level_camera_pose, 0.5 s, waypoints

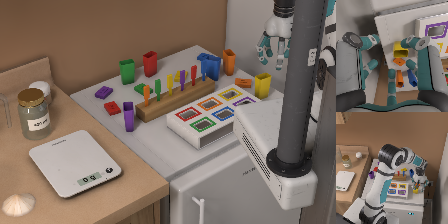R 326 852 1491, 0 100 -1, -90 0 44, 74, tips 0 -52 147, 40 -13 147, 24 34 147, -24 34 147, -40 -13 147. Base. Camera 1001, -1 57 82, 100 1 0
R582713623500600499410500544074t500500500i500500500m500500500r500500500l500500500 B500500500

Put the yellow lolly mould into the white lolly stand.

R572721627500600500451500587062t500513500i496501499m498497499r502497499l504501499
